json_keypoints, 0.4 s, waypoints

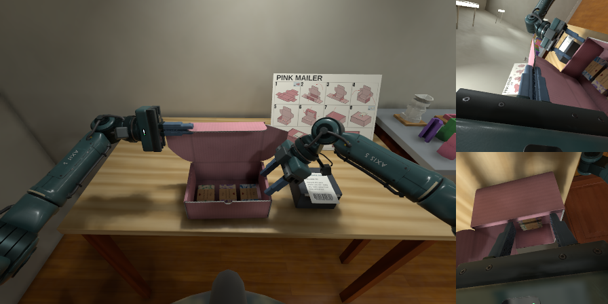R 494 -112 102, -2 58 -81, -100 -5 0, 60. L 545 102 248, 1 -100 0, -25 -1 -97, 2. Base. Head 0 40. Camera 113 0 533, 77 0 -64, 0 -100 0
{"right": {"points": [496.3, -181.7, 199.4, 533.3, -110.1, 102.0, 453.8, -113.7, 101.7]}, "left": {"points": [544.4, 221.5, 247.0, 542.7, 101.4, 236.8, 548.1, 101.6, 258.2]}, "base": [0.0, 0.0, 0.000], "head": [0.001, 0.701]}

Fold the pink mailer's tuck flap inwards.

{"right": {"points": [496.5, -181.1, 194.1, 533.3, -110.5, 95.9, 453.7, -114.1, 95.8]}, "left": {"points": [546.2, 223.5, 221.1, 549.4, 103.5, 212.8, 544.4, 103.7, 232.2]}, "base": [0.1, -0.2, 0.000], "head": [0.002, 0.701]}
